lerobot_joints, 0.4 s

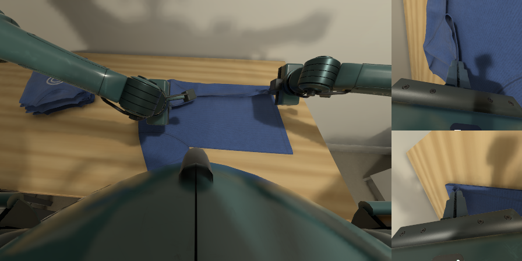R joints 103 62 -115 120 -134 60 -12, 524 -274 32, 66 -5 -75, -75 5 -66, 2. L joints 113 29 -124 130 -132 68 20, 447 91 35, 65 -5 -76, -75 6 -65, 2. Torso joints 243. Base. Head 0 54. Camera 102 0 381, 58 0 -81, 0 -100 0
{"right_j1.pos": 102.7, "right_j2.pos": 62.0, "right_j3.pos": -115.0, "right_j4.pos": 119.7, "right_j5.pos": -133.9, "right_j6.pos": 59.8, "right_j7.pos": -12.4, "right_grip.pos": 2, "left_j1.pos": 113.4, "left_j2.pos": 28.9, "left_j3.pos": -123.6, "left_j4.pos": 129.9, "left_j5.pos": -132.1, "left_j6.pos": 68.0, "left_j7.pos": 19.9, "left_grip.pos": 2, "t1.pos": 242.9, "forward.pos": 0.0, "left.pos": 0.0, "turn_left.pos": 0.0, "pan.pos": 0.1, "tilt.pos": 54.4}

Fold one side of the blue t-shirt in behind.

{"right_j1.pos": 102.8, "right_j2.pos": 62.0, "right_j3.pos": -114.9, "right_j4.pos": 119.7, "right_j5.pos": -133.8, "right_j6.pos": 59.8, "right_j7.pos": -12.4, "right_grip.pos": 1, "left_j1.pos": 119.8, "left_j2.pos": 28.1, "left_j3.pos": -119.8, "left_j4.pos": 124.2, "left_j5.pos": -117.0, "left_j6.pos": 64.9, "left_j7.pos": 9.8, "left_grip.pos": 0, "t1.pos": 242.1, "forward.pos": -0.1, "left.pos": 0.0, "turn_left.pos": 0.0, "pan.pos": 0.0, "tilt.pos": 54.4}
